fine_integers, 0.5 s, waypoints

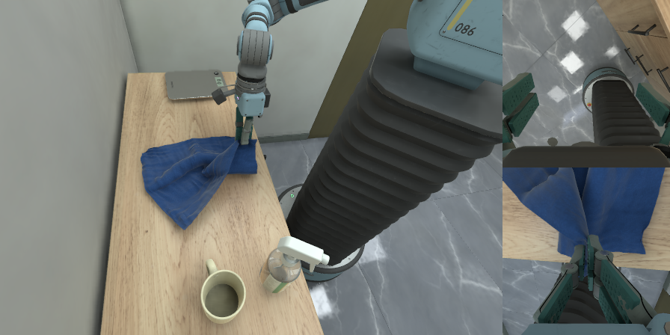R 286 -375 908, 9 6 -99, -75 -65 -10, 2. L 552 212 1004, 0 0 -100, 0 -100 0, 120. Camera 716 -206 1374, -59 -18 -79, -44 89 13
28593,-37496,90823,-27762,12643,-863,223,55161,21200,100448,31405,21,-25,12000

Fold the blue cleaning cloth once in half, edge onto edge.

23523,-41749,85022,-28006,12753,-507,245,55200,21199,100441,31419,25,-11,11999
